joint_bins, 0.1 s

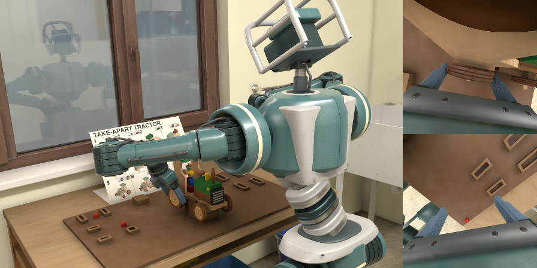R joints 103 48 -104 122 95 -81 12, 378 -169 164, 0 1 -100, 87 -50 0, 102. L joints 80 57 -96 106 99 -59 -46, 436 178 76, 1 -43 -91, -100 -1 0, 88. Torso joints 352. Base. Camera -710 852 640, 79 -55 -25, -58 -81 -4

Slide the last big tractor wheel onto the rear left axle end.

128 128 128 128 128 128 128 237 128 128 128 128 128 128 129 182 128 128 128 128
